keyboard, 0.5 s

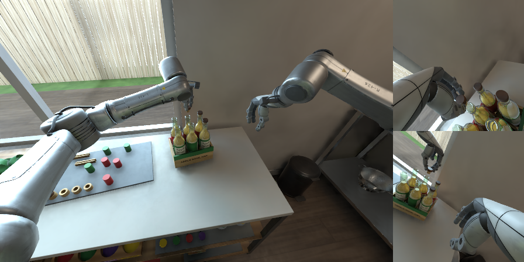R 225 356 460, 0 100 0, -17 0 99, 35, tips 14 25 134, 26 76 136, 7 77 135, -11 44 71. L -43 379 629, 1 100 3, -20 3 -98, 18, tips 16 -33 134, 27 -67 136, 6 -67 135, -11 -47 60. Base. Camera 1487, 0 65 76, 100 0 0

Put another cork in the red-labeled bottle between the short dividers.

R> a1 L> f10 w1 x14
